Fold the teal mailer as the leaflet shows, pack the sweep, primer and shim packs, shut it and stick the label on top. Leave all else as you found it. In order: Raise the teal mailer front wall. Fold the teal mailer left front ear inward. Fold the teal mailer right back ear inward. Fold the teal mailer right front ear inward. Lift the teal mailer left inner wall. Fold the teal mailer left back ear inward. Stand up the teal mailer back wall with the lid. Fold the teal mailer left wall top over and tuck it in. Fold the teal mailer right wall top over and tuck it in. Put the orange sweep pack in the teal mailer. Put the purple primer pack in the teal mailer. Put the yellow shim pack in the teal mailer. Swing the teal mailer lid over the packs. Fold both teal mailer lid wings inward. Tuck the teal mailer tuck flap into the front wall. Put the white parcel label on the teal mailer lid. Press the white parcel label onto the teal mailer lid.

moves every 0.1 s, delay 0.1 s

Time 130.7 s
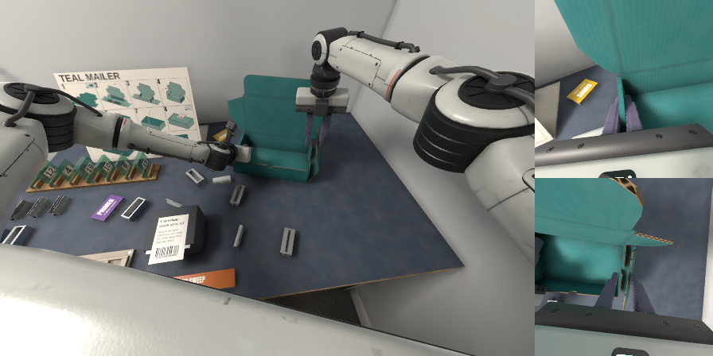C552 R537599361506600499598494482030e556529290 L475624386515558580598502480009e409540309 E512552

R515485498502500512500e550482494
R524475496503500516500
R527481495502500514500
R526494496501499510500
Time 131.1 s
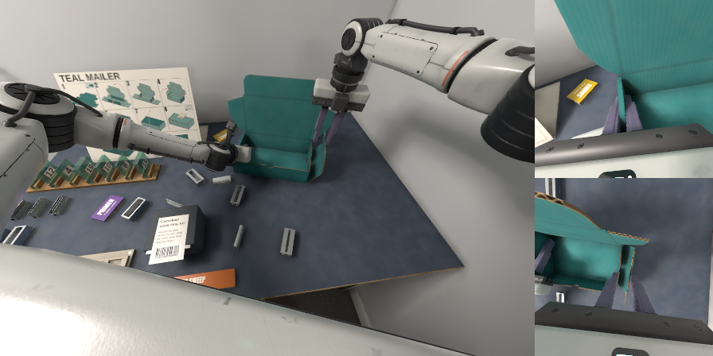C552 R545592359488599503598512482038e579522286 L475624386515558580598502480009e409540309 E512552

R525501496501500508500
R526502495501500508500
R525505496501500508500
R524509496501500507500e523508489
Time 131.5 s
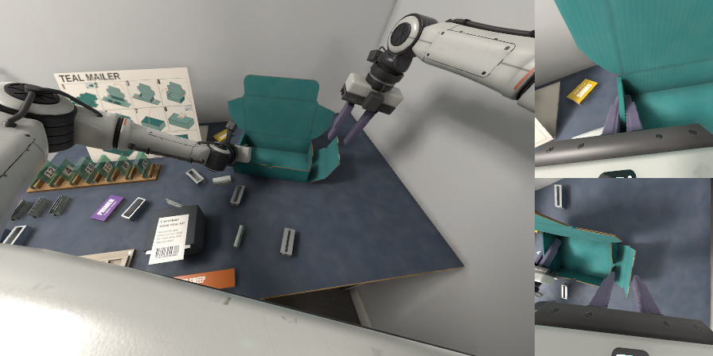C552 R556592357475597505595525483042e593525281 L475624386515558580598502480009e409540309 E512552

R524511496501500507500e521509489
R524513496501500508500e520513488
R521522497502500511500e519519488
R515532498502500514500
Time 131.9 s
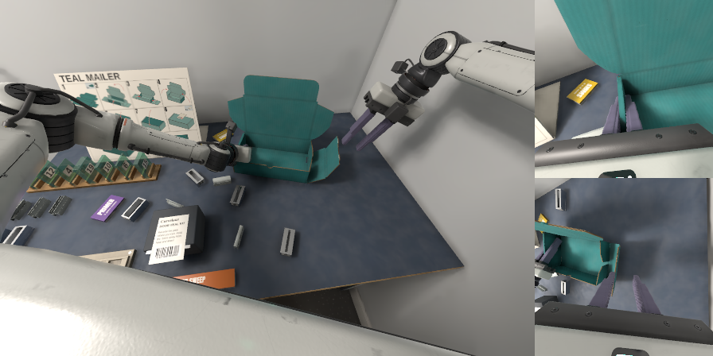C552 R566596355465594507592535483042e600529277 L475624386515558580598502480009e409540309 E512552

R498534502502500514500
R481530505503500513500
R469521507503500512500
R466512507502501511500
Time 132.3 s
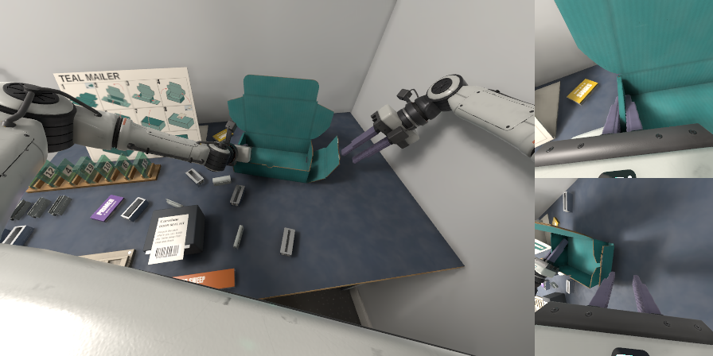C552 R564610356445583510581556486042e602544275 L475624386515558580598502480009e409540308 E512552

R472506506501501509500
R479504504501500506500
R483504504501500505500
R484504503501500505500
